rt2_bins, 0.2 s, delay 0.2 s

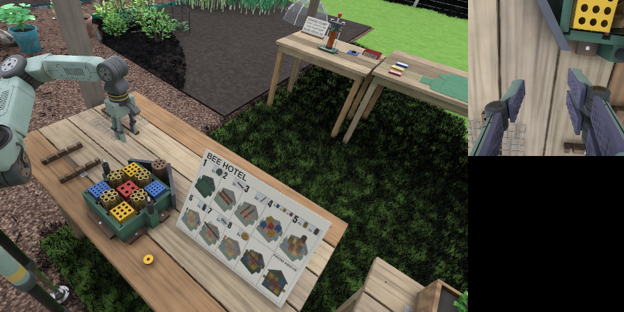R 591 -38 178, 0 0 -100, -99 -12 0, 46. Base. Camera 207 -785 821, 61 41 -68, 63 -77 10

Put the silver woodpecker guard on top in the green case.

0 146 170 119 128 129 124 157 128 128 128
